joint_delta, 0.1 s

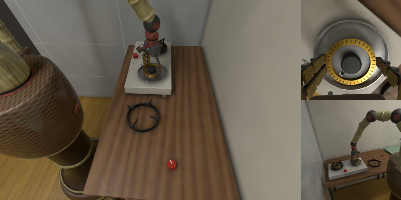R joints -30 40 39 70 0 32 -1, 574 310 903, -1 -1 -100, 51 -86 0, 115. Torso joints 407. Base. Camera 531 -429 1501, 2 64 -77, 100 -6 -3

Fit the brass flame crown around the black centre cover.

R500500500500502500498511 B500500500
